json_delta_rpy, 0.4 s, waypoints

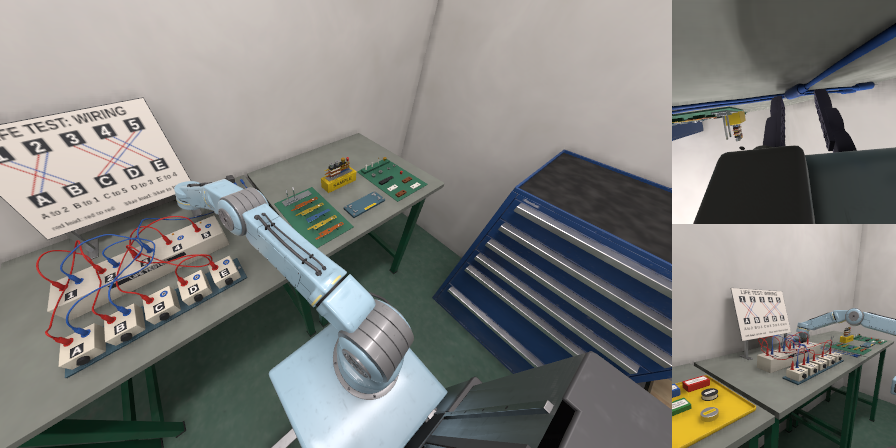R 794 56 872, 26 -65 -71, 93 36 0, 31. Base. Camera 3 137 1497, 54 -40 -74, -60 -80 0

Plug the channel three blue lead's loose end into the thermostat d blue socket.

{"arm": {"position": {"x": 2.6, "y": -5.7, "z": -9.3}, "rotation": {"roll": 0.0, "pitch": -0.1, "yaw": 0.0}}, "base": {"forward": 0.1, "left": 0.2, "turn_left": 0.0}}
